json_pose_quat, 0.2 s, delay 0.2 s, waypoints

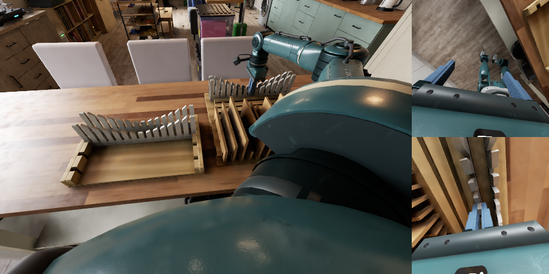R 390 -667 49, 0 0 -100, 78 -63 0, 7. L 318 243 295, 0 0 -100, 0 -100 0, 110. Base. Head -46 49. Camera 84 -56 469, 46 -47 -75, -72 -70 0
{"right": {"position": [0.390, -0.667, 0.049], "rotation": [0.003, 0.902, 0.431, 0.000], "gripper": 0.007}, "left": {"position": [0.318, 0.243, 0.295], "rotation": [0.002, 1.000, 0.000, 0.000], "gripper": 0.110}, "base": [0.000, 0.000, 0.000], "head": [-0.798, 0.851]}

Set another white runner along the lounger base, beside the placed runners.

{"right": {"position": [0.391, -0.665, 0.076], "rotation": [-0.002, 0.904, 0.428, 0.001], "gripper": 0.000}, "left": {"rotation": [0.000, 1.000, 0.000, 0.000]}}
